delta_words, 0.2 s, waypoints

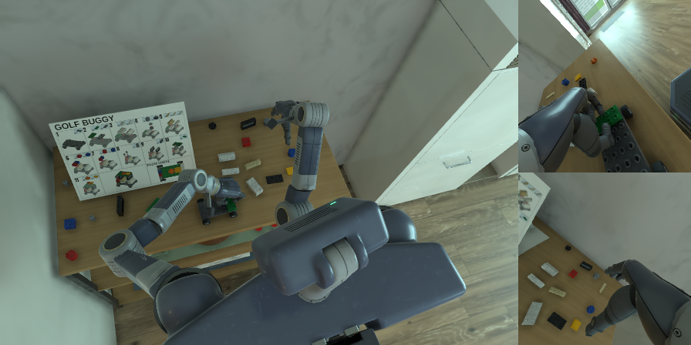R 157 989 698, 0 100 0, -34 0 94, 96, tips 15 -12 123, 21 106 124, 4 106 125, -13 107 122, -28 104 102. L 0 1235 535, 1 100 0, -96 1 -29, 8, tips 18 -31 105, 18 -63 106, 7 -44 66, -10 -42 59, -21 -40 53. Base. Camera 1268, 8 88 47, 100 -9 0

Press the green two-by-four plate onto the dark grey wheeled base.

R left 1 down 1 away 2 L left 3 down 14 near 1 tipleft 1 close 8t500496500i501506500m500500500r500500499l500500500
